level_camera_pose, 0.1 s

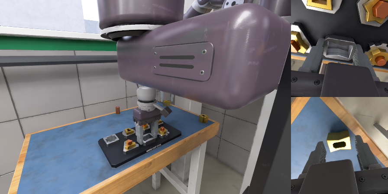R 145 291 878, 0 100 0, 100 0 2, 60. L 4 301 448, 0 100 -1, 82 1 57, 57. Base. Camera 1134, 0 29 96, 100 1 0
R536573469500600500600500502060 L501575362500600499582501557057 B500500500

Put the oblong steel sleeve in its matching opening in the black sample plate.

R536574469 L501576362500600499582501557047
